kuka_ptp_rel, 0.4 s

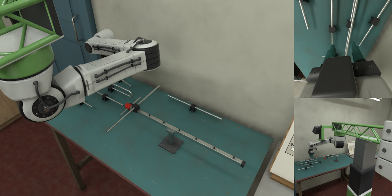R joints 17 85 -103 104 81 -79 -18, 800 247 919, 0 0 -100, 96 29 0, 50. Torso joints 457. Base. Camera 124 -540 1656, 58 49 -65, 60 -80 -5

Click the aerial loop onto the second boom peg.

PTP_REL {A1 -6.84, A2 -2.53, A3 1.39, A4 -9.76, A5 -0.08, A6 0.00, A7 10.13}
